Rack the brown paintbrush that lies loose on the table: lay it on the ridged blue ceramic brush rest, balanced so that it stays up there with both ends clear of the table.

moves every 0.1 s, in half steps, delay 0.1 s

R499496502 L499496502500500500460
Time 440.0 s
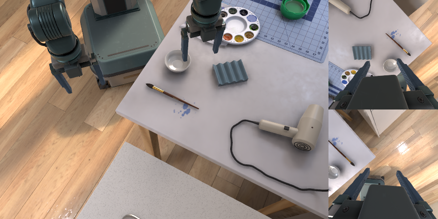C563 R443665355500600500404500472080e435602378 L521665378500600500404500471080e514602403

R497496501 L490496501500494500500
R493496500 L479496498500486500500
R488496499500502500500 L465496496500476500500
R487496498 L453496495500468500500
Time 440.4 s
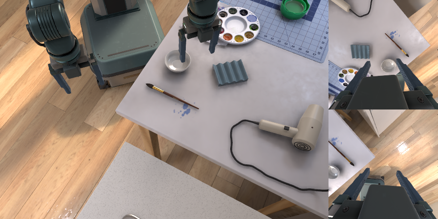C563 R442665354500600500404500472080e434602378 L517665377500600500407500462063e511602402

R485496497500502500500 L447496496500466500500
R485496497500502500500 L446496495500464500500
R485496497500504500500 L447496493500464500500
R485496497 L447496493500464500500
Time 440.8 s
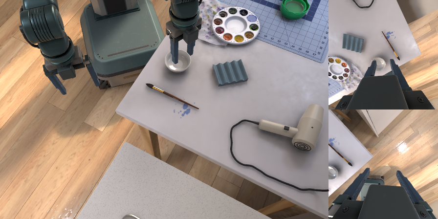C563 R439665353500600500403500474080e432602377 L506665376500600500420500440040e501602401

R485496497 L447496493500464500500
R485496497500502500500 L446496495500464500500
R485496497 L450496496500466500500
R485496497498502499500 L453496495500468500500
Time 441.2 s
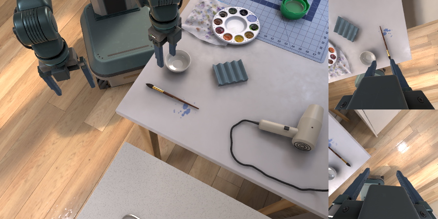C563 R435665353500600501403500475080e429602376 L495665374501600500439501421040e491602400

R488496499498502499500 L462496496499474502500
R490496501500502500500 L471496497499480502500
L486496500500488500500
hold
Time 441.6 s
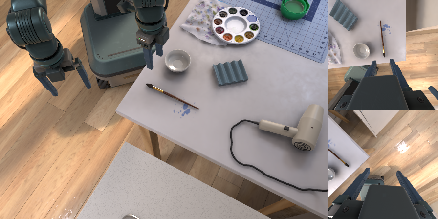C563 R433665352500600500403501477080e427602376 L489665374500600500452500412040e486602399

L499496502
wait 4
R500504500e501508498 L499504502e501508498
R499518502e501522498 L499518502e501522498
R501532503e502536501 L499532502e501536498
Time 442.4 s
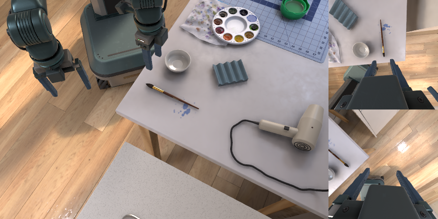C563 R433667352500600500403500477080e427604376 L488667374500600500452500412040e486604399

R501544503e502542501 L502544501e501542498
R502554501e501546498 L501554503e503546499
R499554502e501546498 L501554503e500546500
R499554502e501546498 L499554502e500546500
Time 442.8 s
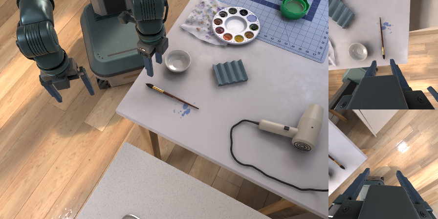C563 R434677352500600500403500477080e427614376 L488677374500600500452500412040e486614399

R499554502e501544498 L500556500e501544498
R500552500e501544498 L499552502e501544498
R501556503e501544498 L501556503e500544500
R501554503e502544501 L501554503e500544500
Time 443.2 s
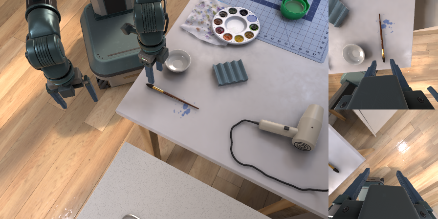C563 R433687352500600500403500477080e427624376 L488687374500600500452500412040e486624399

R501552503e501546498 L500552500e501546498
R500552500e501546498 L500552500e501546498
R499546502e501544498 L499546502e500544500
R499536502e501540498 L501536503e500540500
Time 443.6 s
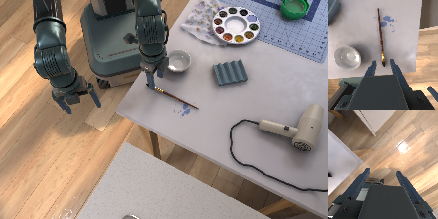C563 R433697352500600500403500477080e427634376 L488697373500600500452500412040e486634399

L501518503
hold
L499494502
hold
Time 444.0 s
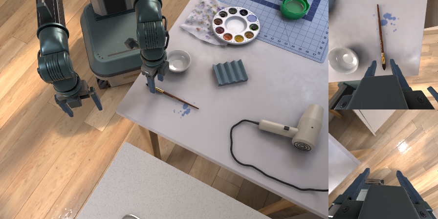C563 R433699352500600500403500477080e427636376 L488699374500600500452500412040e486636399

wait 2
R502504501e503508499 L501504503e502508501
R502518501e503522499 L501518503e502522501
R499528502e500532500 L500528500e500532500
R499528502e500532500 L500528500e501532498
